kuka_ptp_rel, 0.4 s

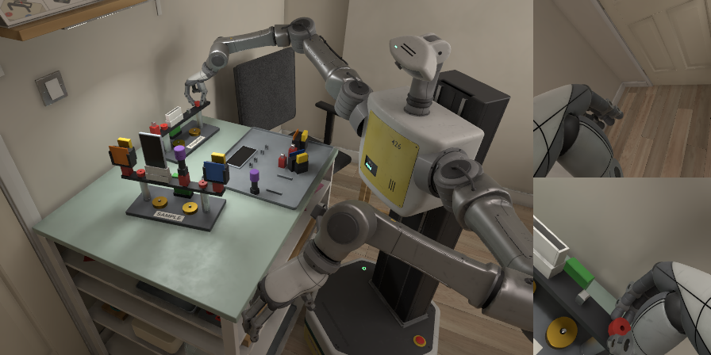R joints 91 111 -112 73 -79 42 -162, 500 -766 140, 0 1 -100, 79 -62 0, 18, tips 16 33 133, 26 66 134, 8 69 135, -11 43 66. L joints 66 86 -48 126 72 -76 60, 604 338 233, 0 0 -100, -100 0 0, 104, tips 9 10 133, 25 -112 135, 6 -113 135, -11 -113 131. Torso joints 626. Base. Camera 784 713 872, -30 -74 -61, -93 38 0

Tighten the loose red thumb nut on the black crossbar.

R: PTP_REL {A1 8.19, A2 -7.03, A3 -2.84, A4 0.79, A5 -23.76, A6 23.52, A7 51.83}
R: GRIP(3.6)
R: SET_thumb({thumb_x -3.0, thumb_y -19.6, thumb_z 12.1})
R: SET_index({index_x 2.0, index_y 10.0, index_z 5.7})
R: SET_middle({middle_x -0.1, middle_y 10.6, middle_z 6.4})
R: SET_ring({ring_x 0.0, ring_y 1.0, ring_z -3.8})
L: PTP_REL {A1 0.13, A2 -0.01, A3 0.04, A4 -0.06, A5 0.13, A6 -0.11, A7 -0.05}
SET_torso({t1 -1.0})
